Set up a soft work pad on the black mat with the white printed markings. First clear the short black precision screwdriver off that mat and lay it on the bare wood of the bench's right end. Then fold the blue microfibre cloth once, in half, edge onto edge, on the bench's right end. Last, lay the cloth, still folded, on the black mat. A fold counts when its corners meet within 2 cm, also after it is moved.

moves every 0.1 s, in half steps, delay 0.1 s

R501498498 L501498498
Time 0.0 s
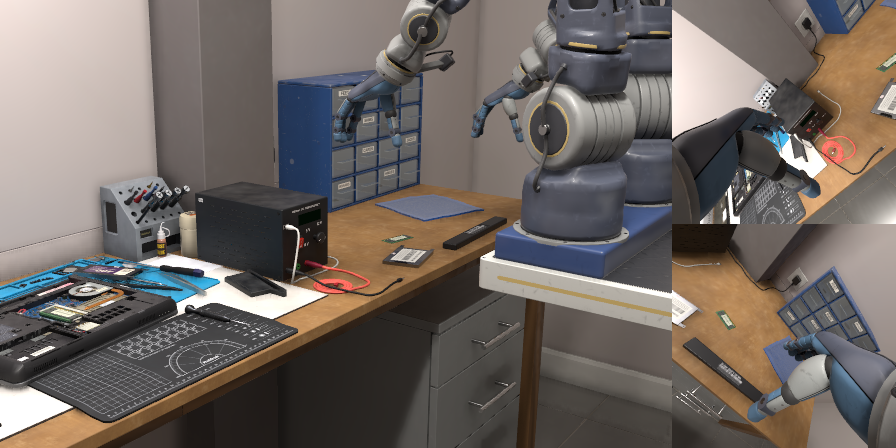C515 R584562675500600500420500561081t513490603i518589604m503590605r489590602e623450617 L516550589500600500580500440081t513510603i518411604m503411605r489410602e583447538

Lm500501500
Li498500500m500516499r500509501
Li496500500m500537488r500536496
Li496500500m501547468r502554473
Li497500500m502535463r502544457
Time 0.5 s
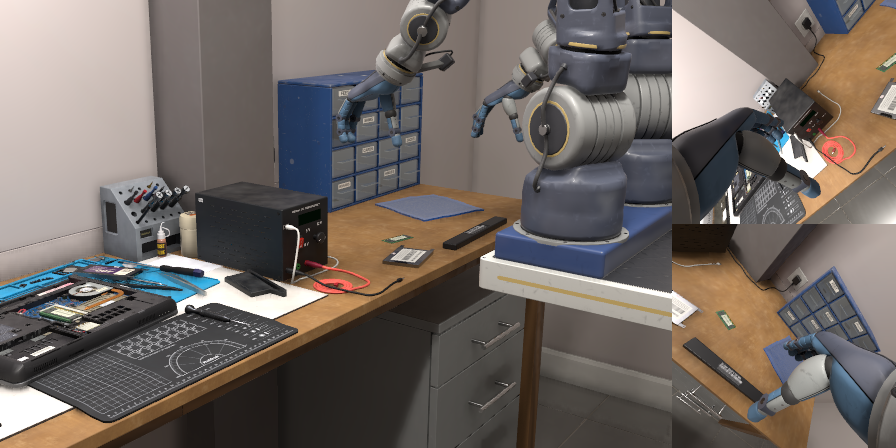C515 R584562675500600500420500561081t513490603i518589604m503590605r489590602e623450617 L516550589500600500580500440073t513510603i515411604m503438599r489434602e583447538

Lr502521462
hold
Lm500501494
Lt500499500i500501500m500500496r500499496
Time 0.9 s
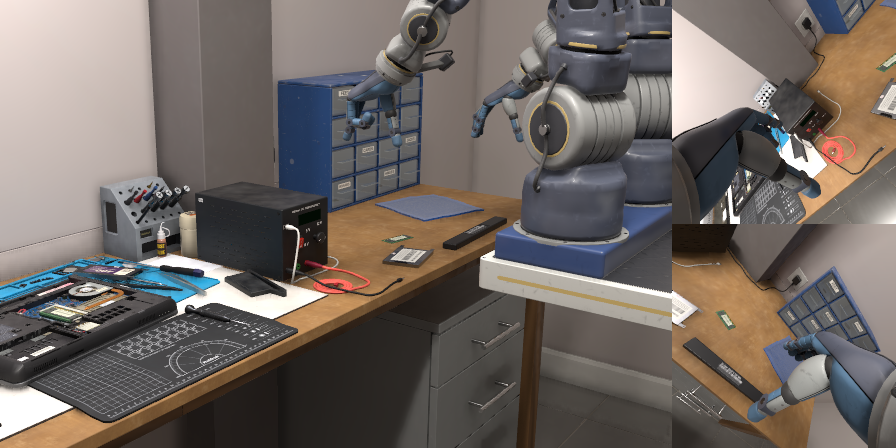C515 R584562675500600500420500561081t513490603i518589604m503590605r489590602e623450617 L516550589500600500580500440060t513511603i513411604m505463566r491467559e583447538

L497498495500496500500t500495502i500505502m500500497r500499496
L488498490500488500500t500474504i500525504m500500497
L479498490500484500500t500492501i500507501m500500499
L478498494500486500500t500484501i500515501m500500498r500500499
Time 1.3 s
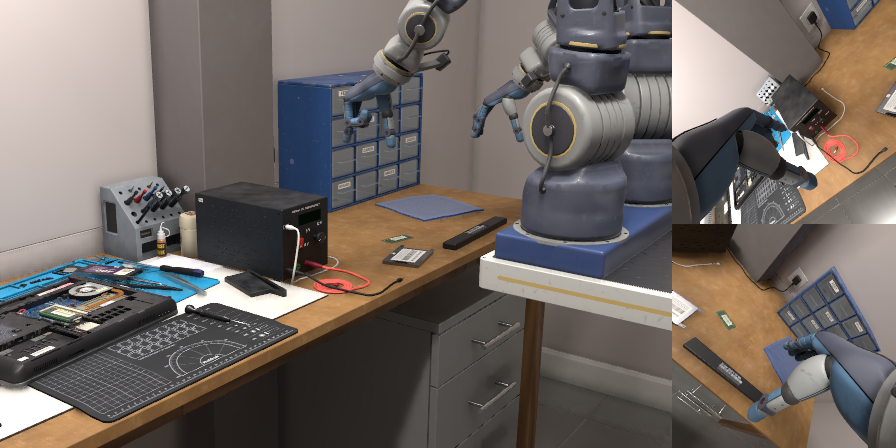C515 R584562675500600500420500561081t513490603i518589604m503590605r489590602e623450617 L514550588500600500583500444040t513497606i513425607m505463562r491466555e583447539

L480500496500490500500t501473497i502526497m500500497r500500497
L481500497499490502500t500503499i500498499m500500501r500500501
L480498499500490503500t500495499i500505498m500500499r500500499
L480498499500490500500t500521498i499478498m500500502r500500502
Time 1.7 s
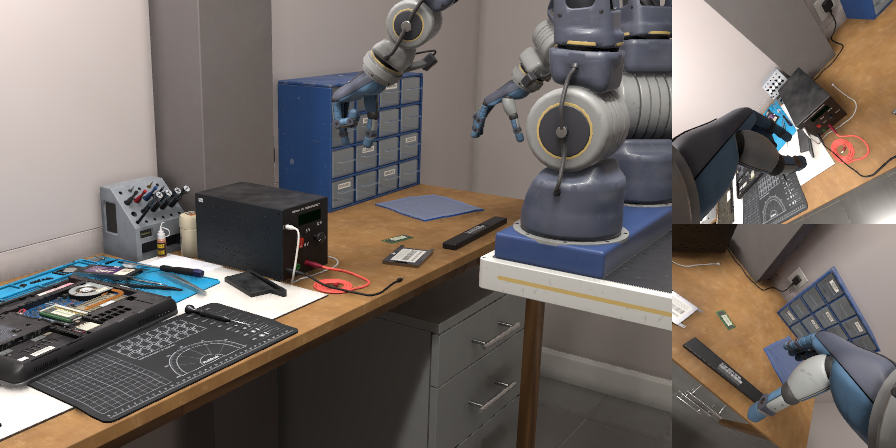C515 R584562675500600500420500561081t513490603i518589604m503590605r489590602e623450617 L509550587500600500587500451022t513485606i514437607m505463561r491467554e581447543

L480498499500488500500t500515498
L480498499499488502500
Re500500500 L480498499499488502500m500500501e485502505
L476500498499486502500t500499496i500503494e469492508
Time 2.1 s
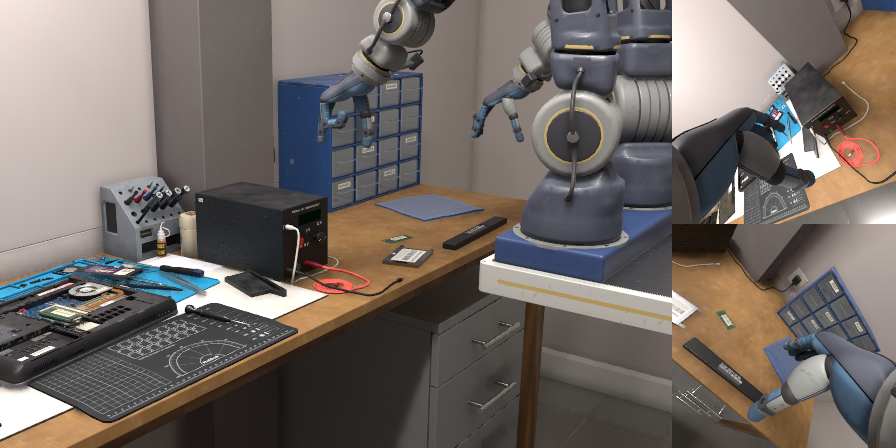C515 R584563675500600500420500561081t513490603i518589604m503590605r489590602e624451615 L504550587500600500591500458046t513501604i513420605m505463562r491466556e579449545

L470510498500484500500t500493498i500505500e454494508
L461518496500480500500t501481500i501518500m500500498r500500498
L460512497502480501500t500500498i500500497m500499500r501500500
L463510497502482501500t500496499i500504499m500500499
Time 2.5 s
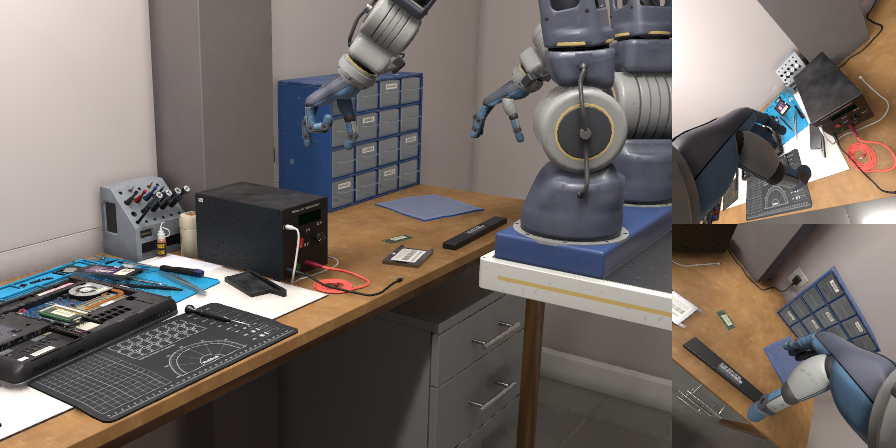C515 R584562675500600500420500561081t513490603i518589604m503590605r489590602e623450617 L497552587500600500595499469030t513490603i513431604m505463561r491466555e572448546

L464510496502482501500t501485497i501514497m500500498r500499498
L459528486500474500500t499503495i499498493m500500501r499500500e445514508
L453554472500460500500t499507494i499494493e419524512
L446570461500452500500t500504493i499494495m500500502e408534515
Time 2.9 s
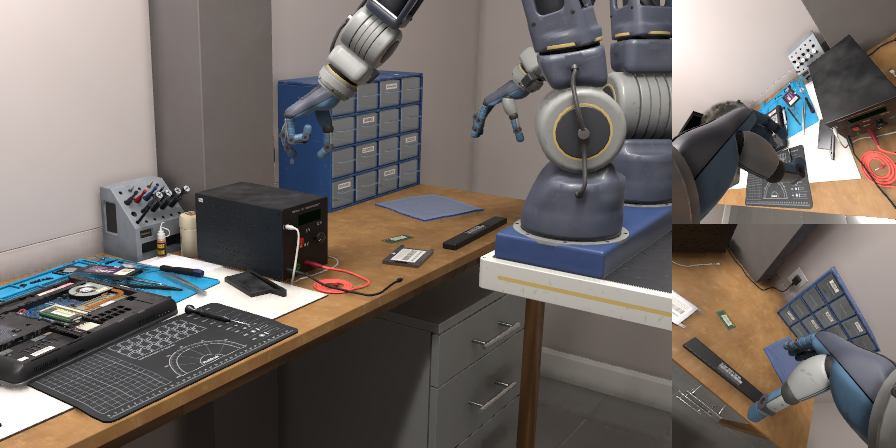C515 R584562675500600500420500561081t513490603i518589604m503590605r489590602e623450617 L488558585501600500599499487026t513487599i513435598m505463561r491466554e562451548

L446568456500448503500t501494499i501505499m500500499r500500499
L448564453500448503500t500501497i500502496m500501500r500500501
L451558450500448500500t500496497i500501499
L452554448500448500500t500495498i501503499m500500499r500500499
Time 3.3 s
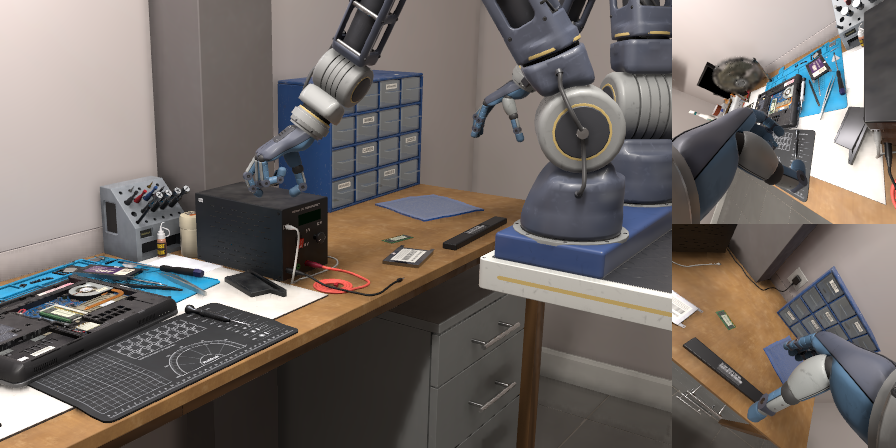C515 R584562675500600500420500561081t513490603i518589604m503590605r489590602e623450617 L476573575500600500597500525028t513489595i513434593m505464562r491466555e542459552

L455552448500448500500t500503498i500501498m500499500r501500500
L457554449500448500500t501494498i501507498
L457554449500450500500m500500501r500500501
L460556455499456502500t500494499i502511496m500500499r500500499
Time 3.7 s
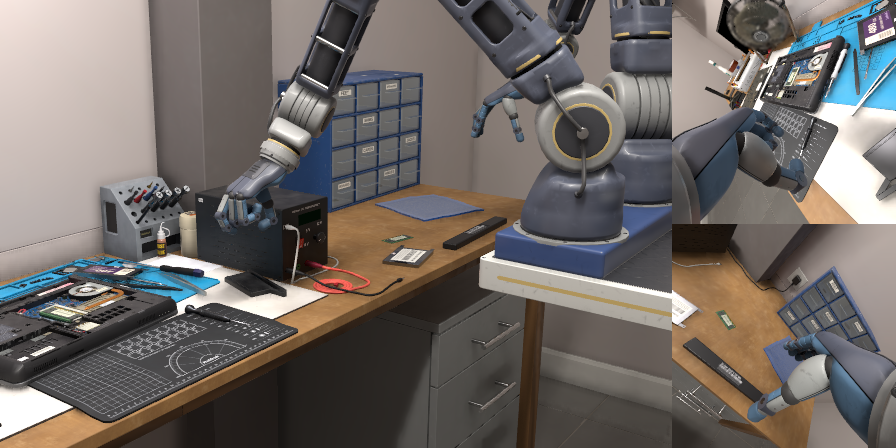C515 R584562675500600500420500561081t513490603i518589604m503590605r489590602e623450617 L465585564500600500579499561022t513485592i514438592m505463562r492467555e528470554

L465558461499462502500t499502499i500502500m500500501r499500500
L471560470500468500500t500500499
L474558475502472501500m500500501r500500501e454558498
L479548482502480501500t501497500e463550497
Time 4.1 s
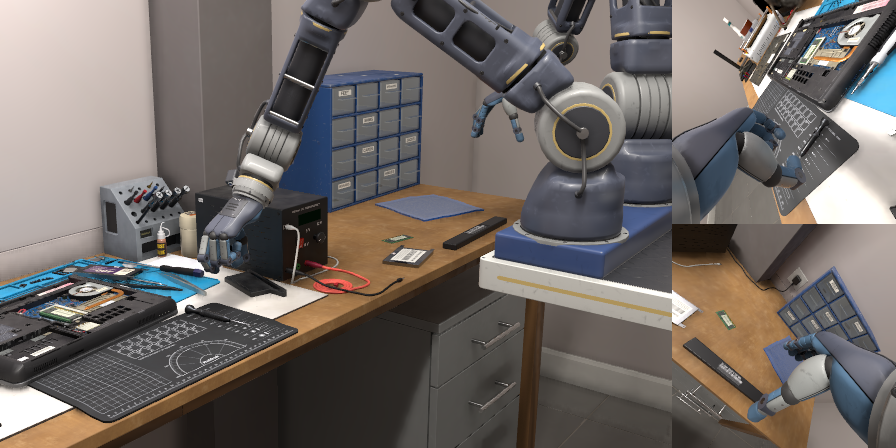C515 R584562675500600500420500561081t513490603i518589604m503590605r489590602e623450617 L458599556500600500559500581018t513483591i514442592m505463563r491467555e516482555

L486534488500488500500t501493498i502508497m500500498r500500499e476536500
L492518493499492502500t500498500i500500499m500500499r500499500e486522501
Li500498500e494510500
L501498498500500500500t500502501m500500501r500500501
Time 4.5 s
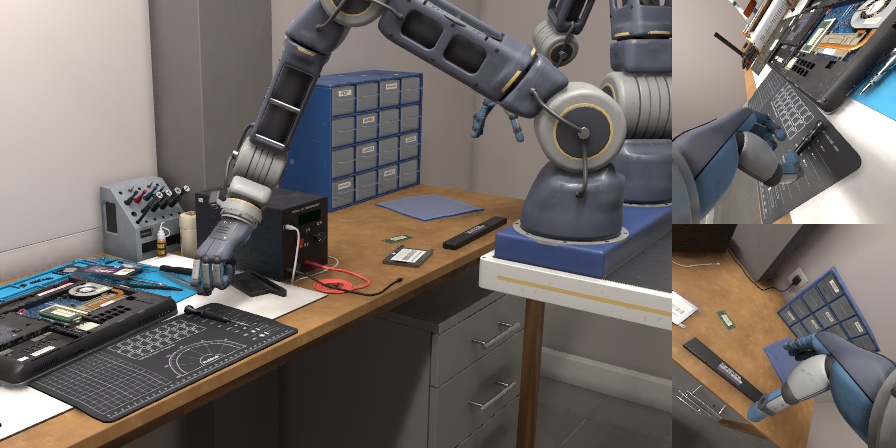C515 R584562675500600500420500561081t513490603i518589604m503590605r489590602e623450617 L455606554500600500551500586012t514478590i515444590m505463561r491466555e510491555

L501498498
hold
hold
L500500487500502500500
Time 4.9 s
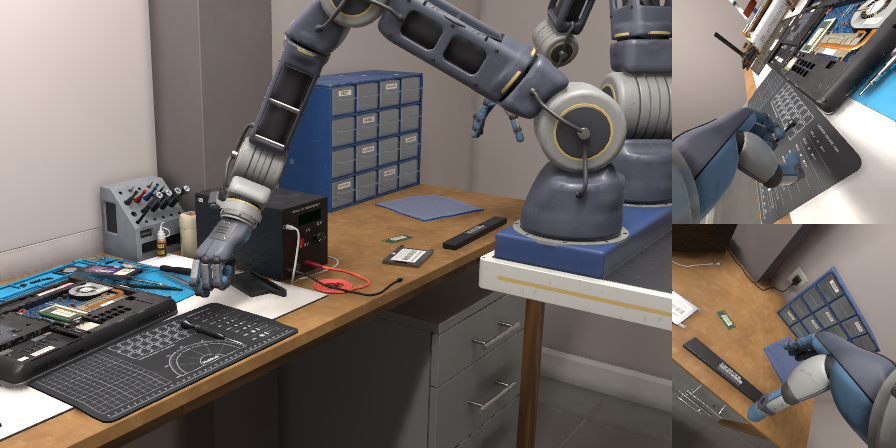C515 R584562675500600500420500561081t513490603i518589604m503590605r489590602e623450617 L455606554500600500551500586015t514480591i514441591m505463562r491466556e510491554

L501502474500504500500
L501504459500506500500
L500506448500510500500
L499508443500510500500
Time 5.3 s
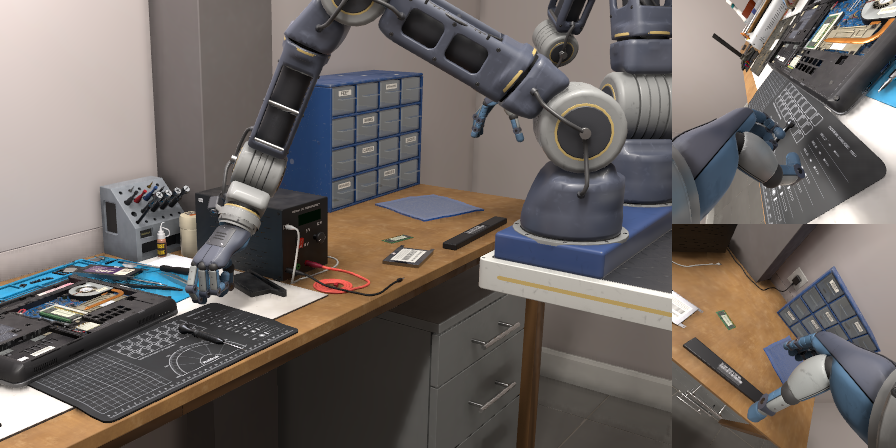C515 R584562675500600500420500561081t513490603i518589604m503590605r489590602e623450617 L454607548500600500555500584015t514480591i514441591m505463562r491466556e510490552

L500508448502508501500
L501514462502506501500
L500522479500504500500
L501528490
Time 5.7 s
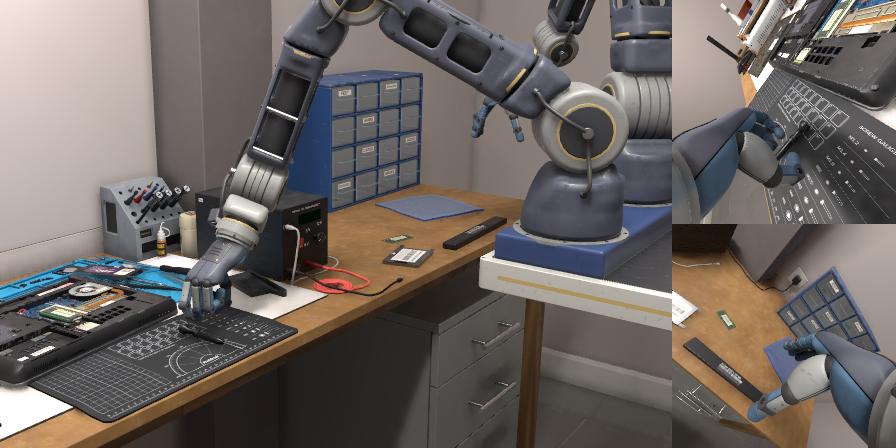C515 R584562675500600500420500561081t513490603i518589604m503590605r489590602e623450617 L454610538500600500559500581015t514480591i514441591m505463562r491466556e509491548

L500528497
L500522500
L503518503
Li499498504
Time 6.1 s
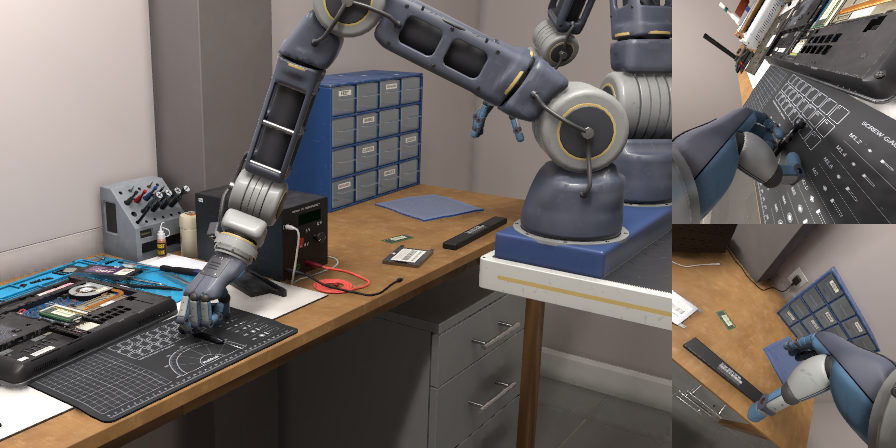C515 R584562675500600500420500561081t513490603i518589604m503590605r489590602e623450617 L454614537499600500559501580014t514480591i515443588m505463562r491466556e507495548

hold
L505512504i499497506
Li498496507
Li498495507
L506508505i498494507
L506504505i498493507
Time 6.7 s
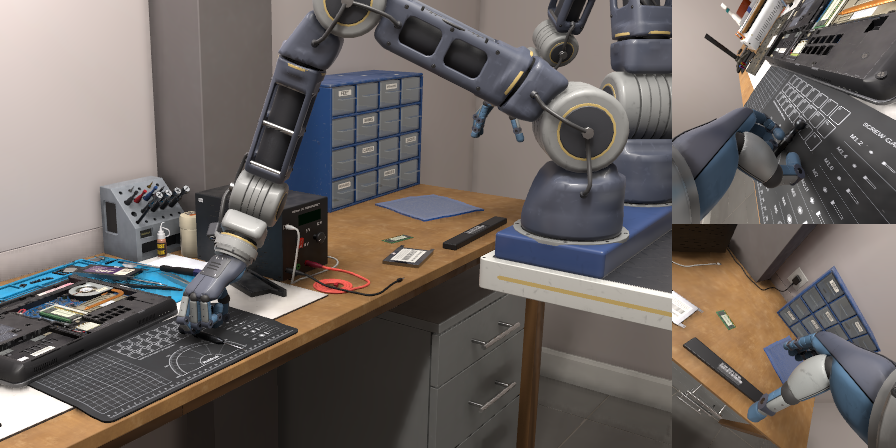C515 R584562675500600500420500561081t513490603i518589604m503590605r489590602e623450617 L453614537499600499559501581014t514480591i515444589m505463562r491466556e507495548

L505504504
Li498494506
Li498494505
hold
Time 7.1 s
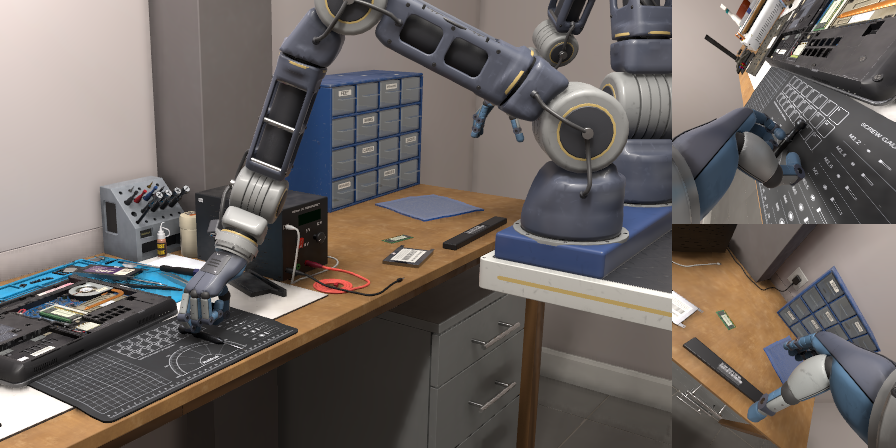C515 R584562675500600500420500561081t513490603i518589604m503590605r489590602e623450617 L454613537499600499559501580015t514480591i514442592m505463562r491466556e507494549

Lt500495500i500504502
Li501506500
Li501506499
Li501506500
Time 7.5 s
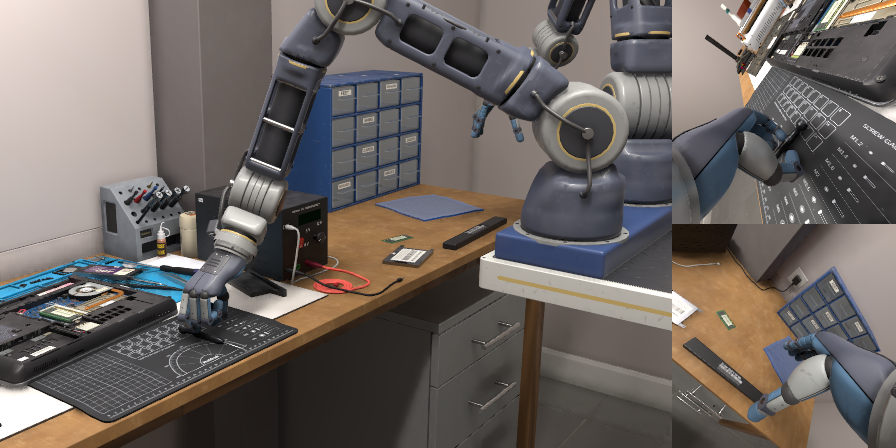C515 R584562675500600500420500561081t513490603i518589604m503590605r489590602e623450617 L453613537499600499559501580008t514476591i515447592m505463562r491466556e507494548

Lt500498500i500504501
Li500504501
Lt500497500i500504501
Lt500497500
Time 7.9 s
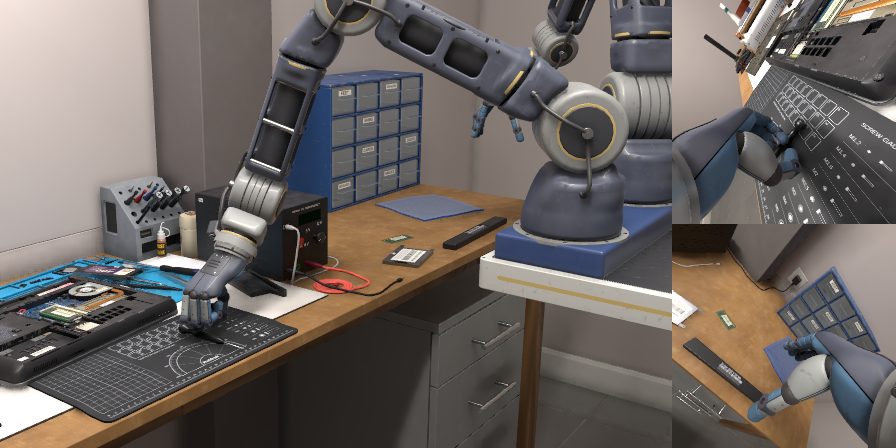C515 R584562675500600500420500561081t513490603i518589604m503590605r489590602e623450617 L453613537499600500559501580003t514474591i516453590m505463562r491466556e507494548

Lt500496500i500502502
Lt500496500i500502502
Lt500495500
Lt501495500
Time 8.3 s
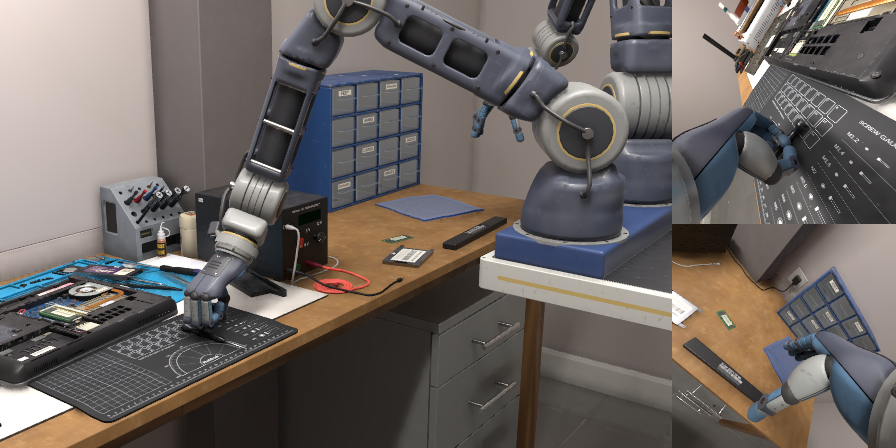C515 R584562675500600500420500561081t513490603i518589604m503590605r489590602e623450617 L454614537500600500560500580000t514470591i516458590m505463562r491466556e507494548

Lt501495500
Lt501499499
Lt500497497i500502500m500500499r500500498
Lm500500497
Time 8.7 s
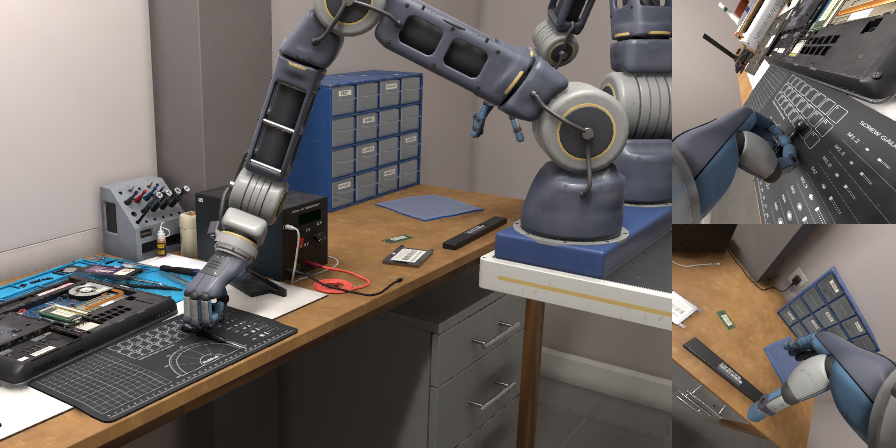C515 R584562675500600500420500561081t513490603i518589604m503590605r489590602e623450617 L454614537500600500560500580000t515468592i516458590m505463562r491466556e507494548

Lr500500497
Lm500500497
Lm500500498r500500498
Lt501496499m500500498r500499498
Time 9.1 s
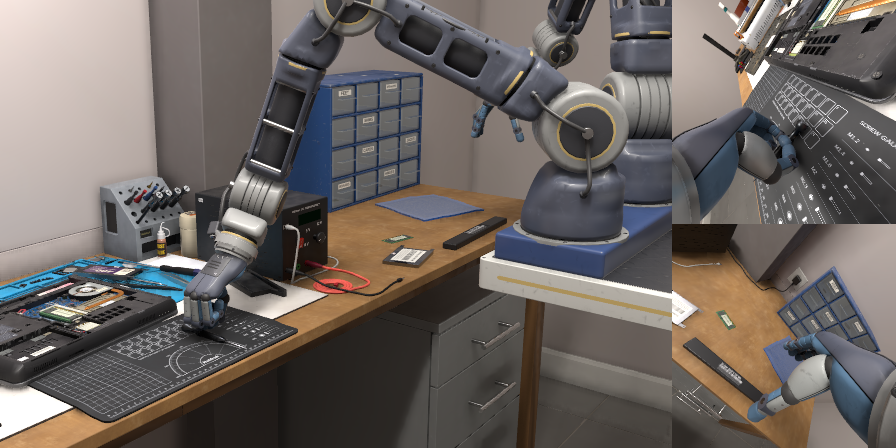C515 R584562675500600500420500561081t513490603i518589604m503590605r489590602e623450617 L454614537500600500560500580000t514468591i516459590m505463559r491466553e507494548

L503492500
L503480500
L505476491t500498499i500499500m500500501
L506478484t500499499i499497500m500500502r500501502
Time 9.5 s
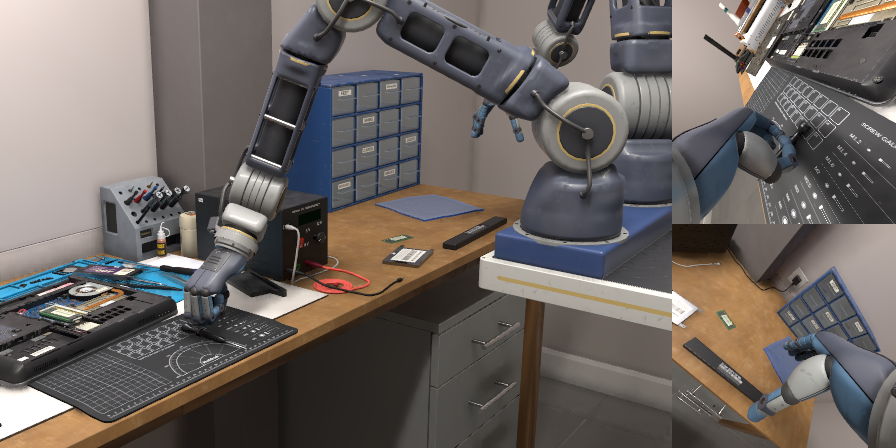C515 R584562675500600500420500561081t513490603i518589604m503590605r489590602e623450617 L454611537500600500560500580000t514467591i516458591m505463558r491465551e508493548

L504486483500502500500t500510500i498486501m500499503r500501504
L506494487t500505500i499492501m500500502r500501504
L505498491t499512500i498486500m500500502
Lt500509500
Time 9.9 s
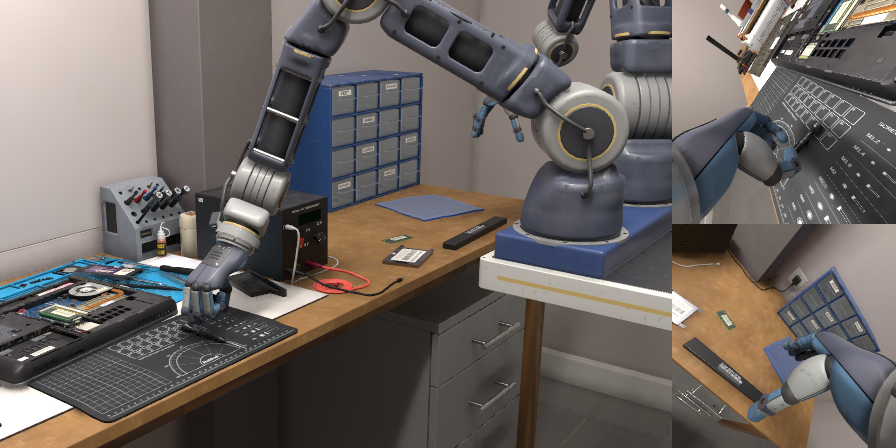C515 R584562675500600500420500561081t513490603i518589604m503590605r489590602e623450617 L455609534500600500560500580005t514473591i515448592m505463560r491466555e509490546

Lt500508500i499492500m500500501
Lm500500501
Li500499500
hold
hold
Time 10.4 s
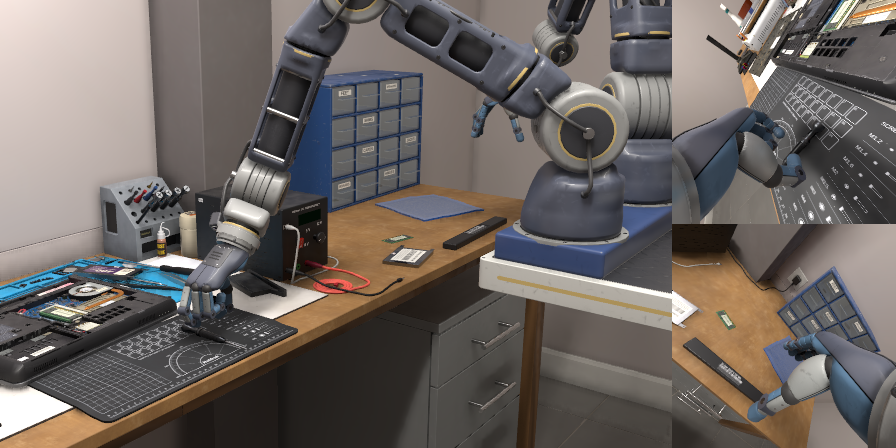C515 R584562675500600500420500561081t513490603i518589604m503590605r489590602e623450617 L455609534500600500560500580018t514482591i514439592m505463562r491466555e509490546

hold
hold
hold
L501496498
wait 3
L503506500
L503516500
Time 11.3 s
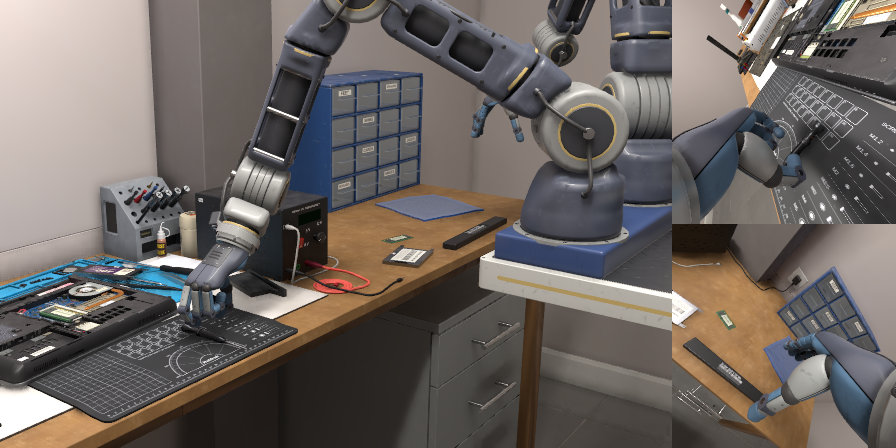C515 R584562675500600500420500561081t513490603i518589604m503590605r489590602e623450617 L455609534500600500560500580018t514482591i514439592m505463562r491466555e509490546

L501522498
L501526498
L501522498e488520495
L503514500
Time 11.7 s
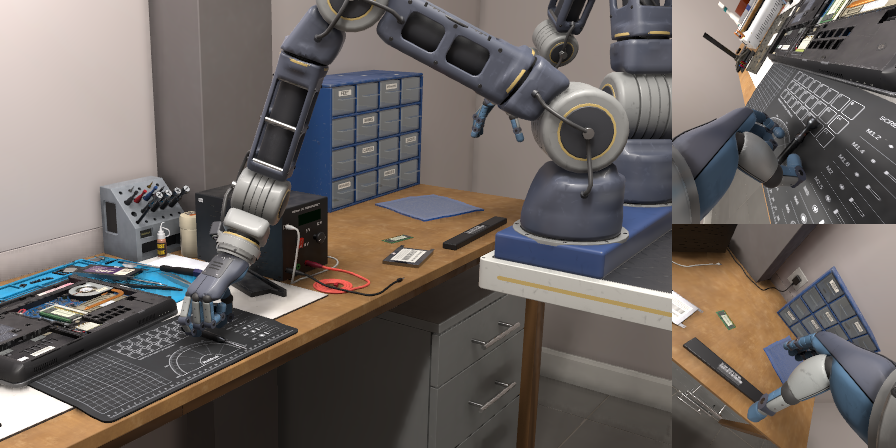C515 R584562675500600500420500561081t513490603i518589604m503590605r489590602e623450617 L455613534500600500560500580018t514482591i514439592m505463562r491466555e507494547

hold
L500500500
hold
hold
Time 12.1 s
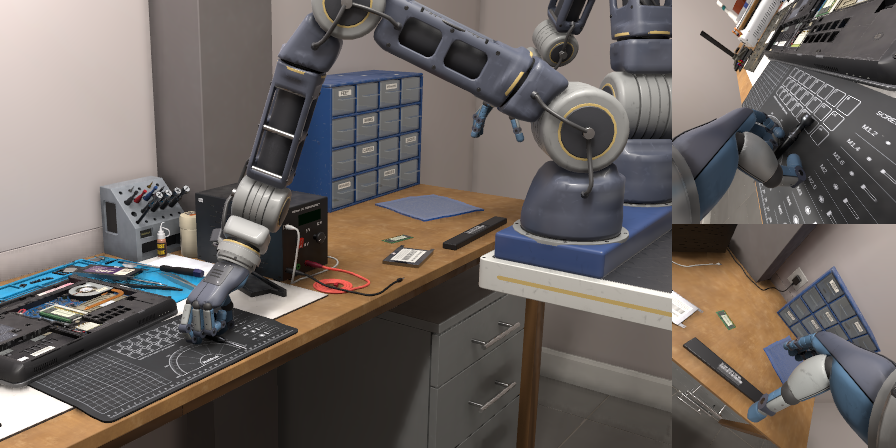C515 R584562675500600500420500561081t513490603i518589604m503590605r489590602e623450617 L455616534500600500560500580018t514482591i514440591m505463562r491466555e506495546

Lt500495499i500505500
hold
Lt500495500
Li500505500
Li500505500
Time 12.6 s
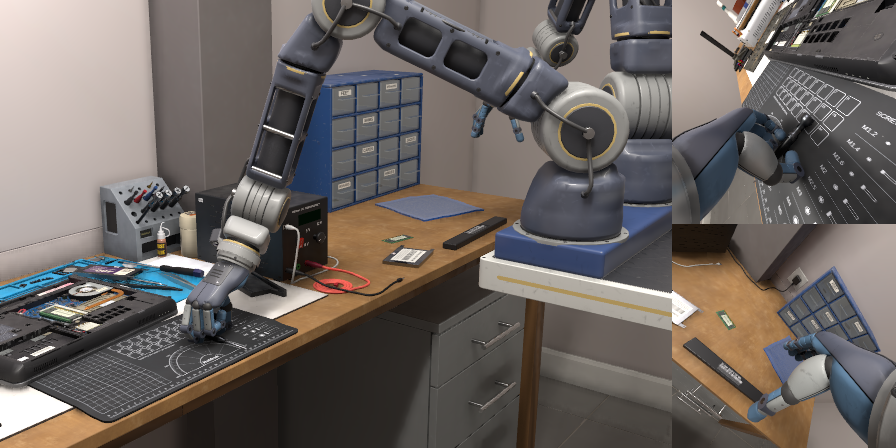C515 R584562675500600500420500561081t513490603i518589604m503590605r489590602e623450617 L455616534500600500560500580011t514477590i514444591m505463562r491466555e506495546

Lt500498500i500505500
Lt500498500i500505500
Lt501497500i501505500
Lt500497500i500505500
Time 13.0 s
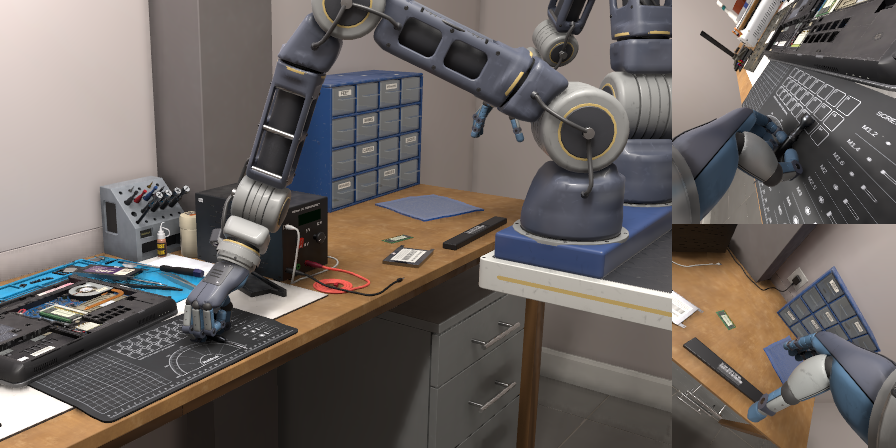C515 R584562675500600500420500561081t513490603i518589604m503590605r489590602e623450617 L455616534500600500560500580006t514475591i515450592m505463562r491466555e506495546

Lt500497500i500505500
Lt500501500i500501500
Lt500499498i500502498
Lt501496497i501504497m500500498r500500498
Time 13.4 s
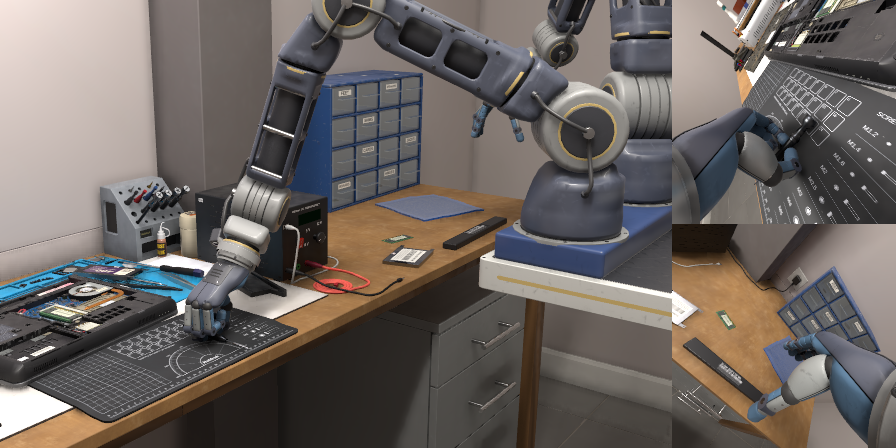C515 R584562675500600500420500561081t513490603i518589604m503590605r489590602e623450617 L455616534500600500560500580003t514474591i515453592m505463562r491466555e506495546

Lt501494497i501506497m500500497
Lr500500497
Lt501494498i501506498m500500497
Lt501493498r500500498
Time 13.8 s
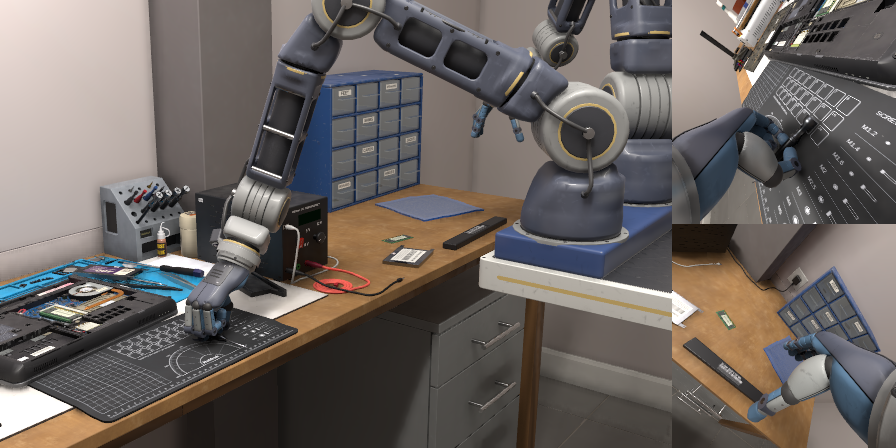C515 R584562675500600500420500561081t513490603i518589604m503590605r489590602e623450617 L455616534500600500560500580002t515473590i516454591m506463559r491466553e506495546

Li501506497m500500497r500500498
Lr500500498
L501496498
L501490498m500500498r500499498
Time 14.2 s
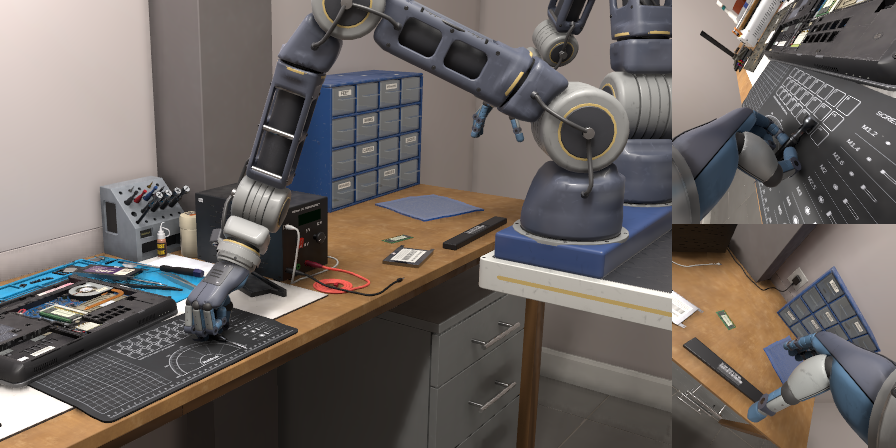C515 R584562675500600500420500561081t513490603i518589604m503590605r489590602e623450617 L455616534500600500560500580001t515472590i516454592m506463556r491466550e506495546

L503482500
L508464507500502500500
L515444516500506500500m500499498r500499498
L527424534500512500500
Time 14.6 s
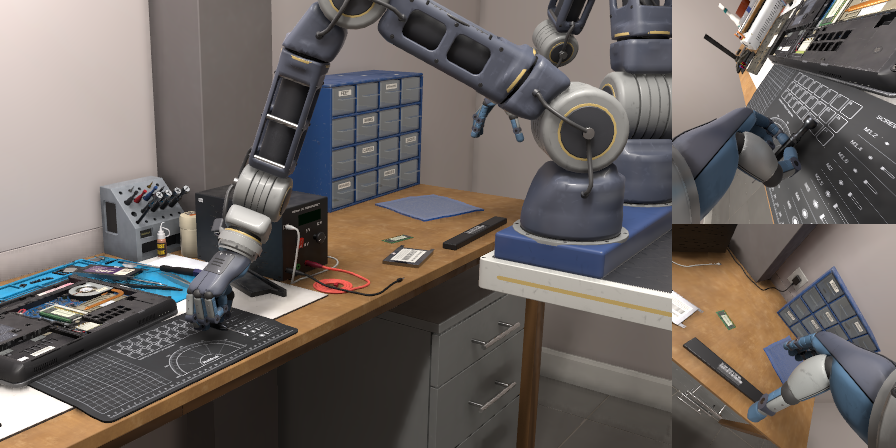C515 R584562675500600500420500561081t513490603i518589604m503590605r489590602e623450617 L456610535500600500561500579001t515472590i516454592m506463554r491465549e508492546

L538410548500518500500
L546404560500524500500
L549406569500526500500
L546418582500530500500
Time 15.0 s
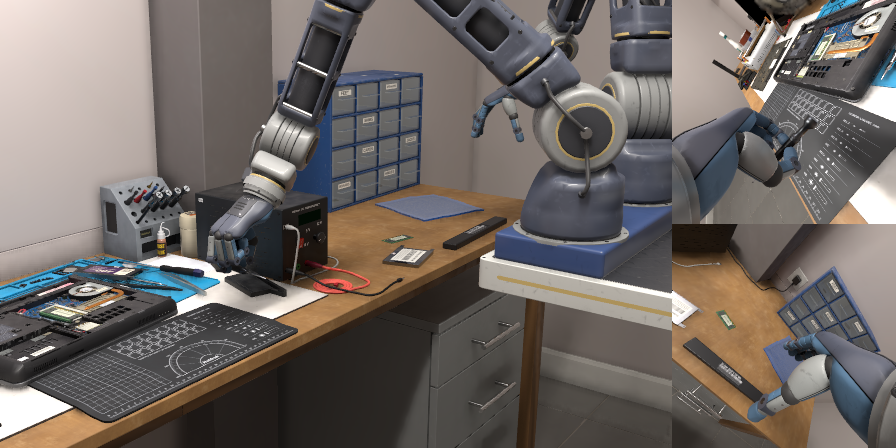C515 R584562675500600500420500561081t513490603i518589604m503590605r489590602e623450617 L464591546500600500572500569002t515472590i516454592m506462553r491465547e521476549

L541430596500534500500
L538442606500536500500
L537452614501536498500
L537458616501538498500e535480517
